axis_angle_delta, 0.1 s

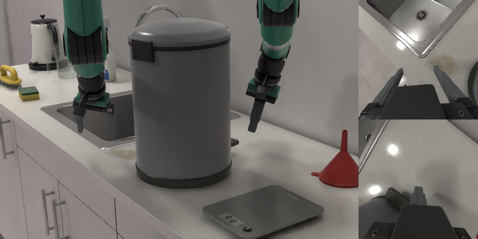R 409 -109 977, 18 25 -95, -13 -95 -28, 0. L 310 312 984, 45 16 -88, 4 -99 -16, 80. Base. Camera -1167 -260 1510, 93 21 -31, 21 -98 -3

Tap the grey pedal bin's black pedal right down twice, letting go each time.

right position: 0.0 0.0 0.0; rotation: 0.95 -0.30 0.08 0.1; gripper: 0.0
left position: 0.0 0.0 0.0; rotation: 0.82 0.34 0.46 0.2
base: 1.6 -2.1 4.8
